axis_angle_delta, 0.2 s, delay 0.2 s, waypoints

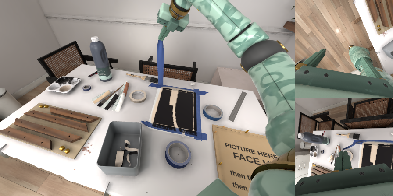R 662 -373 1097, 57 7 -82, -38 -86 -34, 2. L 386 432 1091, 0 0 -100, 0 -100 0, 110. Base. Head -29 44. Camera 185 -40 1271, 63 -35 -69, -48 -88 0

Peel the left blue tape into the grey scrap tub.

right position: -3.5 4.0 7.6; rotation: 0.35 -0.37 0.86 7.5; gripper: 0.0
left position: 0.0 0.0 0.0; rotation: -0.68 0.62 0.38 0.1
base: 0.0 0.0 0.0
